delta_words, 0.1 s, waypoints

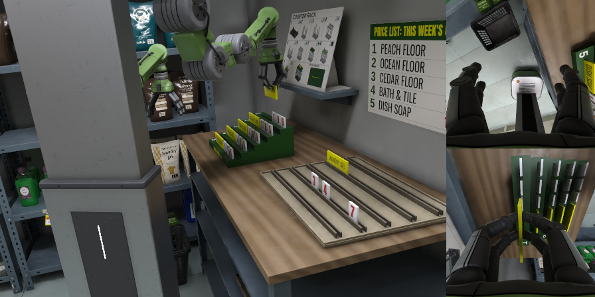R 177 239 1489, 2 100 -1, -97 1 -24, 0, tips 19 -8 145, 18 8 146, -18 8 146, -18 -8 146. L -287 336 1620, 0 100 0, 98 0 -20, 126, tips 18 74 147, 18 -74 147, -18 -74 147, -18 74 147. Base. Camera 503, -3 31 95, 100 9 0

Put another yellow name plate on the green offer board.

R left 9 down 28 away 41 cw 1 tipleft 1 close 1t500515492i500477487m500477487r500525486 L right 0 tipaway 0 B500500500
